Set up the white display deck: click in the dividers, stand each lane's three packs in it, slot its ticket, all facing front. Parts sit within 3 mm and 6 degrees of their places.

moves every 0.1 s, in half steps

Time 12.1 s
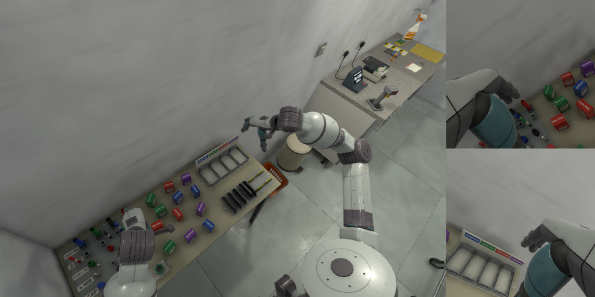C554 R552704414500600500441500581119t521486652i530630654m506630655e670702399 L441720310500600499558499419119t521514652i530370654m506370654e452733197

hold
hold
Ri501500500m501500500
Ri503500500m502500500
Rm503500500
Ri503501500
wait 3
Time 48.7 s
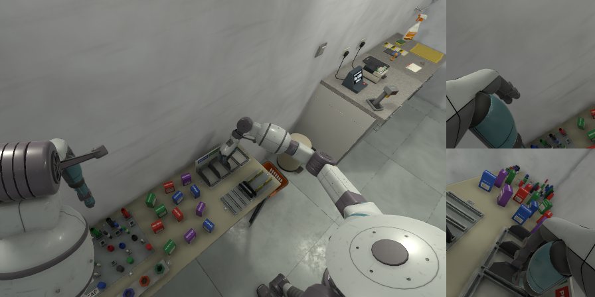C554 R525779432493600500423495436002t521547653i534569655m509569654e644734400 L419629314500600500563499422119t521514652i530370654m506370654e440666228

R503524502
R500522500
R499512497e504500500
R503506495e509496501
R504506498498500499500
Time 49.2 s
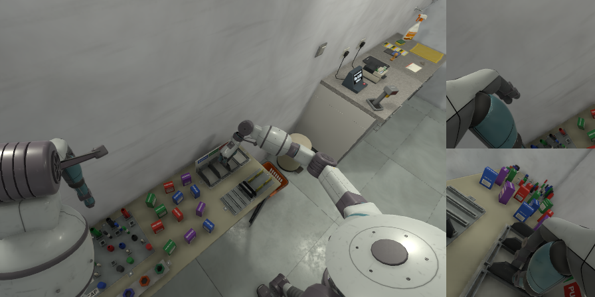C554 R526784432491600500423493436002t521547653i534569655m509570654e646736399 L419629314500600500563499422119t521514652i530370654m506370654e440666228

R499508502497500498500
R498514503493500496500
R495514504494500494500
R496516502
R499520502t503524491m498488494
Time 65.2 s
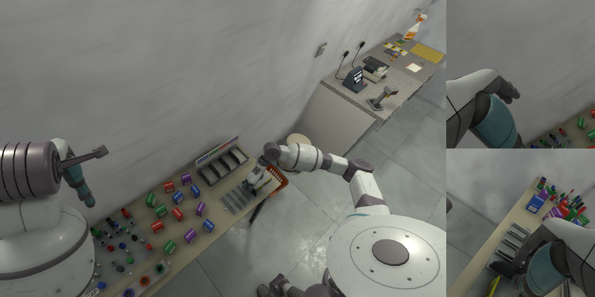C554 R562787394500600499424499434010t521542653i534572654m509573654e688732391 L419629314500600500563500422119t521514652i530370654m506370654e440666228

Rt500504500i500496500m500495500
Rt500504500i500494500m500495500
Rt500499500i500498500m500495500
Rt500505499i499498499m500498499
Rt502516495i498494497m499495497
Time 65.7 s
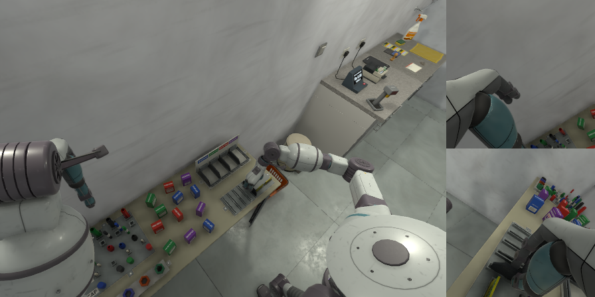C554 R562786393500600499424499434005t521543654i534569655m509568655e688732391 L419629314500600500563500422119t521514652i530370654m506370654e440666228

Rt503526491i497490496m499492495
R500498500t503525490i497489495m499490494
R500486500t503525490i497487495m499488494
R500470500
R501456503t503524491
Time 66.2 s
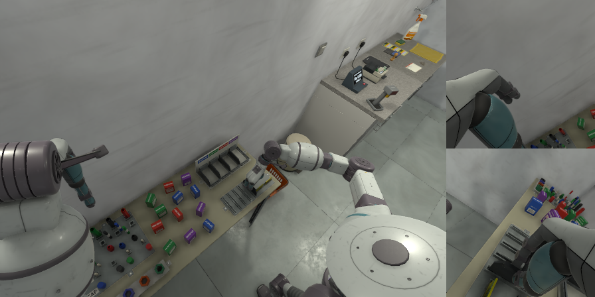C554 R562782393499600500425499434002t521547653i533569655m509569654e688731391 L419629314500600500563500422119t521514652i530370654m506370654e440666228

R500448507i498486495
R497444531
R492446557
R489466585
R488488601e459494519
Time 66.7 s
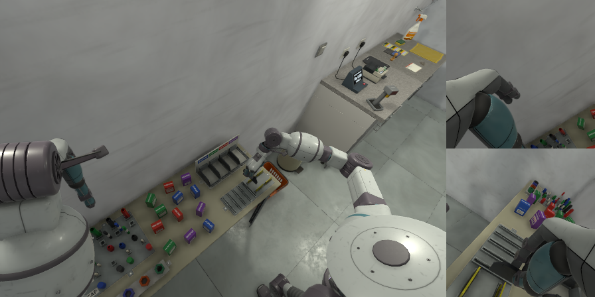C554 R560771407499600499425499434002t521546653i534569655m509569654e684727394 L419629314500600500563500422119t521514652i530370654m506370654e440666228

R488500608e454496521
R487500610
R487502610
R487500610503502499500
R487500610504502498500
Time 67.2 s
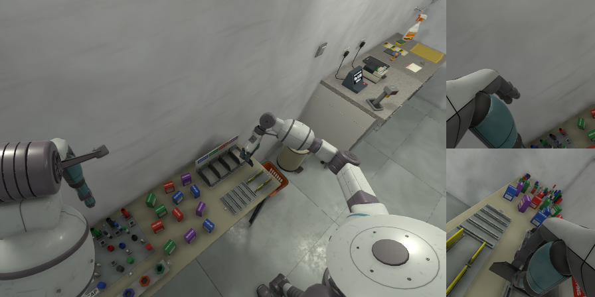C554 R557771433499600498424498435002t521546653i534569655m509569654e670727399 L419629314500600500563500422119t521514652i530370654m506370654e440666228

R488502608
R489508600e433484519
R490518586
R492530557
R496538526
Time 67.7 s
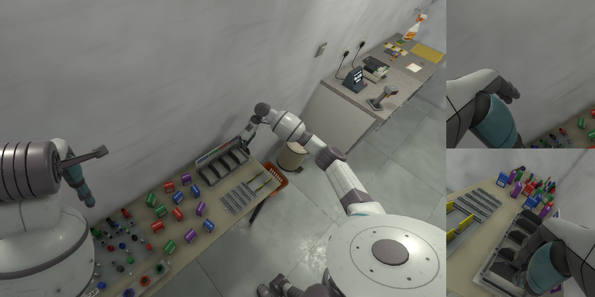C554 R555775457500600499424499435002t521546653i534569655m509569654e653725403 L419629314500600500563500422119t521514652i530370654m506370654e440666228

R499528509
R501510503
hold
hold
R504506500501502506500
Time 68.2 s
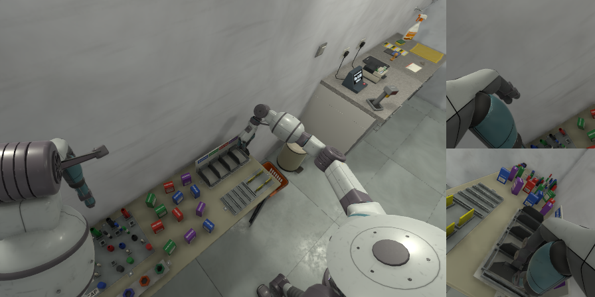C554 R555777457500600500424500435002t521546653i534569655m509569654e652726403 L419629314500600500563500422119t521514652i530370654m506370654e440666228

R508512503502502508500
R509520501502502508500
R504524500502500508500
R504524500
R502520501
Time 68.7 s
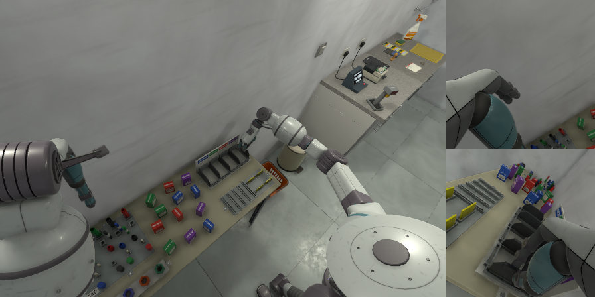C554 R556782458493600501424496436002t521546653i534569655m509569654e656730401 L419629314500600500563500422119t521514652i530370654m506370654e440666228

R501512498
R502506497
R502504497497500498500
R500510500495500497500
R496512502494500494500
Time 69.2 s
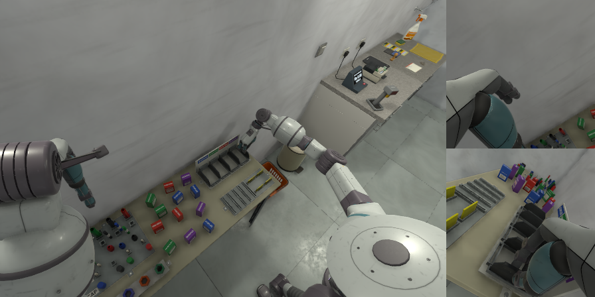C554 R556785457494600499424495436002t521546653i534569655m509569654e655730401 L419629314500600500563500422119t521514652i530370654m506370654e440666228

R495514504494500494500
R496516502
R500520500
R502526501
R502532501
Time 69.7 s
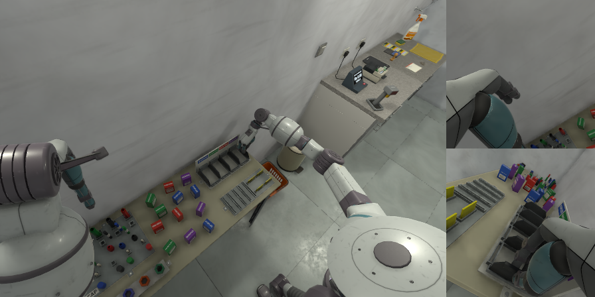C554 R556786458496600497423495436001t521547653i534569655m509569654e651730401 L420629313500600500563500422119t521514652i530370654m506370654e440666228

hold
R502528501
R502514501
R500500500
R500498500
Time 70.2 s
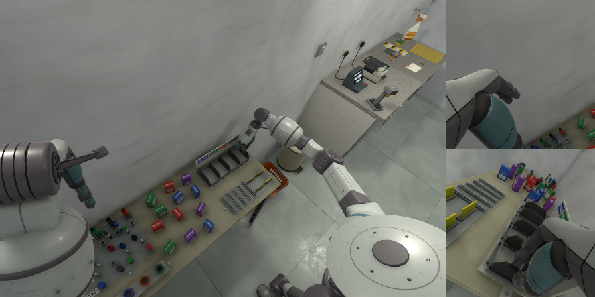C554 R556786458497600497423496436002t521546653i534569655m509569654e651731401 L419630314500600500563499422119t521514652i530370654m506370654e440667228

hold
R501500498
hold
Rt502519493i498490496m499491495
Rt501506498i499497499m500497499
Rt500499500i500501500m500501500
hold
Ri500501500m500501500
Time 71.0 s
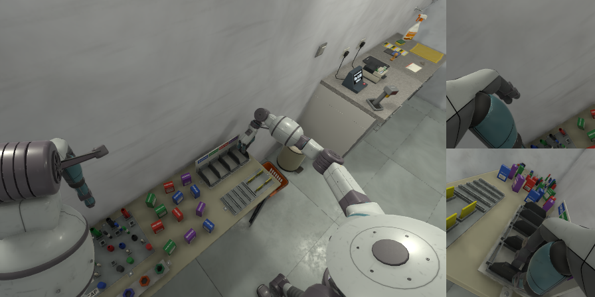C554 R556786458497600497423496436006t521544653i533570655m509571655e652730401 L419629314500600500563500422119t521514652i530370654m506370654e440666228

Rt501500500i500501500m500501500
Rt500498500i500503500m500503500
Rt501493500i500510500m500508500
R500500500t501488500i500511500m500510500
Rt501488500i500511500m500511500e503494502
Rt500489500i500510500m500511500
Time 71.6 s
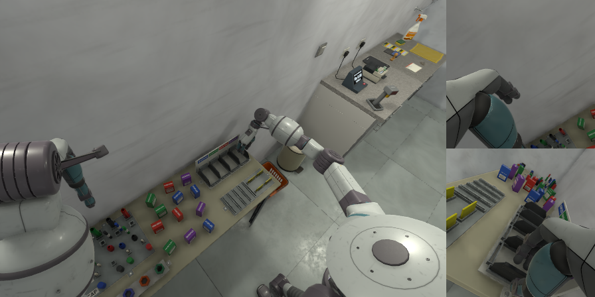C554 R556786458497600497423496436030t522532653i533583655m509582655e652730402 L419629314500600500563500422119t521514652i530370654m506370654e440666228

Rt500490500i500510500m500511500
Rt500489500i500511500m500511500
Rt500489500i500511500m500511500
Ri500508500m500508500
hold
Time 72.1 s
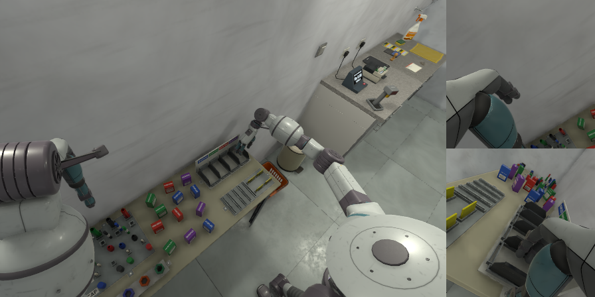C554 R556786458497600497423496436059t521518653i534598655m509598655e652730402 L419629314500600500563500422119t521514652i530370654m506370654e440666228

hold
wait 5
R500498500
R500482500
R498462499
R491442492
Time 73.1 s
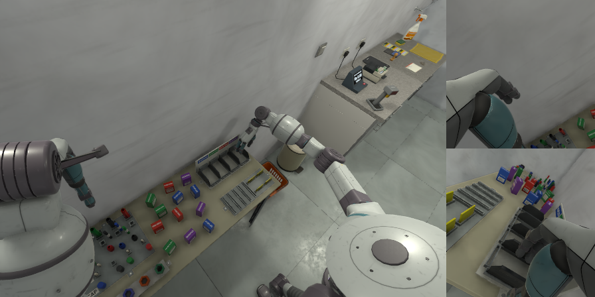C554 R556781458497600497423496436061t521517653i534599655m509599655e653729402 L419629314500600500563500422119t521514652i530370654m506370654e440666228

R482436479500502500500
R461444457
R441460437e496496502
R426478422500502500500
R423492420
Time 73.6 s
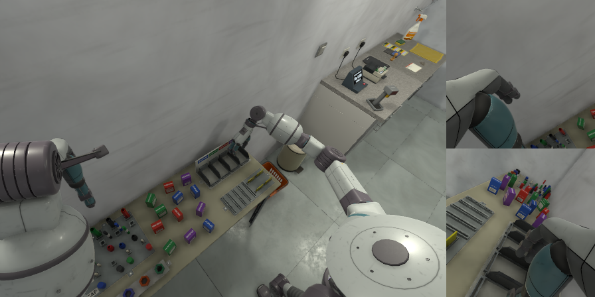C554 R542769443498600498422497437061t521517653i534599655m509599655e653727403 L419629314500600500563500422119t521514652i530370654m506370654e440666228

R422500418499502502500
R424500419499502502500
R424500419499504502500e469512497
R425502417
R424500419500502500500
